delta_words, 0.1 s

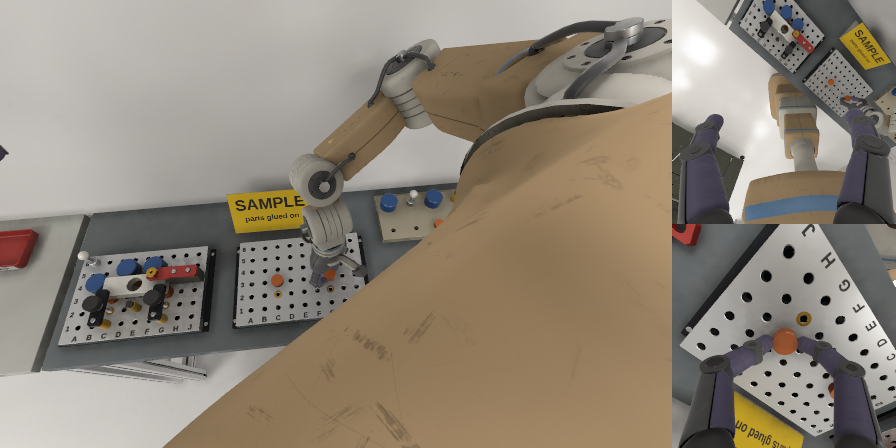R -14 672 257, 0 100 0, -63 0 -78, 23, tips 0 -19 146, 0 20 146. L -343 196 129, 0 100 0, 66 0 75, 126, tips 0 75 146, 0 -74 147. Base. Head -49 60. Camera 723, 0 87 50, 100 0 0

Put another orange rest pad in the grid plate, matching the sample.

R down 6 close 15t500510496i500484494 L right 0 tipaway 0
